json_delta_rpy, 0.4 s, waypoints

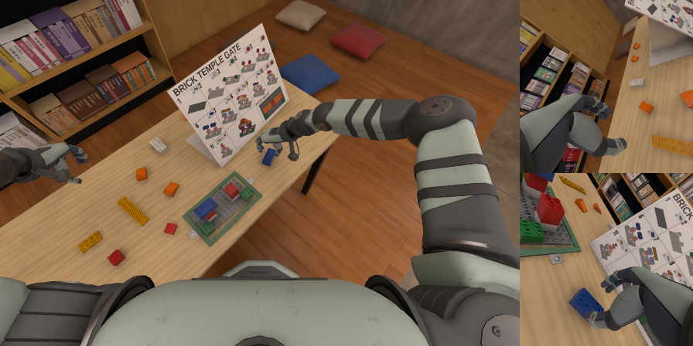R 543 -32 778, -1 0 -100, 40 92 0, 44, tips 13 11 104, 20 67 105, 5 68 105, -8 34 55. L 382 444 938, -1 0 -100, -98 -18 0, 44, tips 12 -11 104, 20 -67 105, 6 -68 105, -8 -34 55. Base. Head 0 62. Camera 116 1 1423, 47 0 -88, 0 -100 0

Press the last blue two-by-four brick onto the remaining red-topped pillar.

{"right": {"position": {"x": 6.2, "y": -2.8, "z": -21.0}, "rotation": {"roll": 0.0, "pitch": 0.1, "yaw": 0.5}, "thumb": {"thumb_x": -0.1, "thumb_y": 0.3, "thumb_z": 0.0}, "index": {"index_x": 0.0, "index_y": 0.3, "index_z": 0.0}, "middle": {"middle_x": 0.3, "middle_y": 0.2, "middle_z": -0.1}, "ring": {"ring_x": 0.0, "ring_y": 0.1, "ring_z": -0.4}}, "left": {"position": {"x": 0.2, "y": 0.0, "z": -0.1}, "grip": 0.55, "thumb": {"thumb_x": 0.0, "thumb_y": -0.2, "thumb_z": 0.0}, "index": {"index_x": 0.0, "index_y": 0.1, "index_z": 0.0}, "middle": {"middle_x": 0.0, "middle_y": 0.2, "middle_z": 0.0}, "ring": {"ring_x": 0.0, "ring_y": 0.0, "ring_z": 0.1}}, "base": {"forward": -0.2, "left": -0.1, "turn_left": 0.0}}
